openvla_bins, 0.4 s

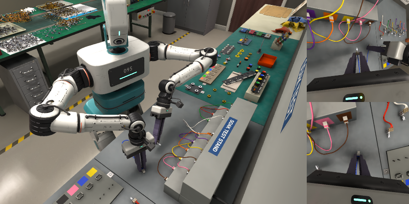R -53 291 902, 5 83 56, -85 33 -41, 11. L 11 182 949, -20 98 10, -48 -1 -88, 14. Base. Camera 820, 2 -76 -65

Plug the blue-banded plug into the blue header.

125 112 117 128 128 128 0 124 112 123 137 138 125 0 128 128 128
